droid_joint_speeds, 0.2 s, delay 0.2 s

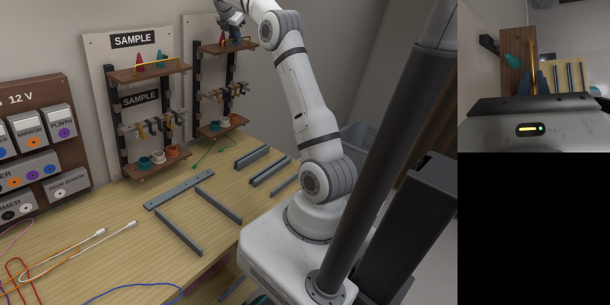R joints 13 38 48 -33 82 74, 703 -272 538, 8 -57 -82, -100 -8 -4, 14. Torso joints 611. Base. Camera -169 586 793, 59 -59 -55, -67 -74 8

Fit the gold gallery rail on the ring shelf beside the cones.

[-0.06, -0.03, -0.11, 0.00, 0.15, -0.03, 0.87, 0.000, 0.000, 0.000, 0.00]
